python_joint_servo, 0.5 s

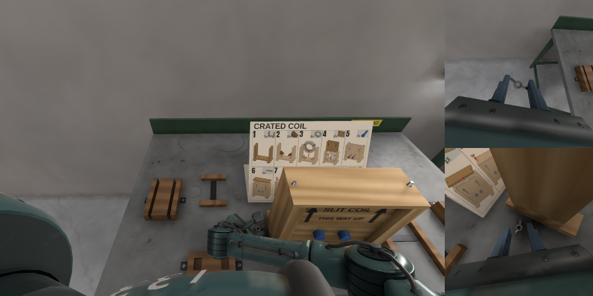R joints 48 -7 -108 67 14 -92 -53, 425 25 33, 62 -35 -70, -50 -87 0, 34. L joints -4 103 -74 46 34 57 -101, 238 808 269, 64 5 -77, 8 -100 0, 37. Torso joints 484. Base. Head 19 43. Camera 107 27 676, 69 24 -69, 33 -94 0
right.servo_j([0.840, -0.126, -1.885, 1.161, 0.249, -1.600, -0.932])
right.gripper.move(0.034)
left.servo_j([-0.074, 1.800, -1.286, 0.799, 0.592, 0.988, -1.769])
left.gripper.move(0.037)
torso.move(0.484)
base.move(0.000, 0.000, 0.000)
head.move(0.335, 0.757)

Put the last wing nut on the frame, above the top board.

right.servo_j([0.830, -0.127, -1.889, 1.087, 0.241, -1.527, -0.943])
left.gripper.move(0.027)
